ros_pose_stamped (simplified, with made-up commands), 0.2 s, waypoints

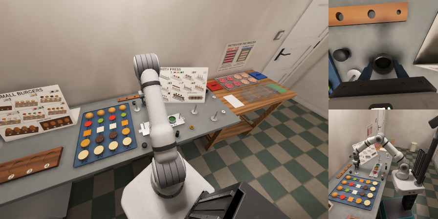R 598 -277 27, 0 0 -100, -40 -92 0, 58. Base. Head -43 47. Camera -18 96 690, 50 -47 -73, -68 -73 0
pose: {position: {x: 0.5980, y: -0.2775, z: 0.0270}, orientation: {x: 0.979, y: -0.203, z: 0.002, w: 0.001}}
gripper: {position: 0.0583}
base: {forward: 0.0000, left: 0.0000, turn_left: 0.000}
head: {pan: -0.754, tilt: 0.823}

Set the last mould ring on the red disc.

gripper: {position: 0.0481}
base: {forward: 0.0000, left: 0.0000, turn_left: -0.001}
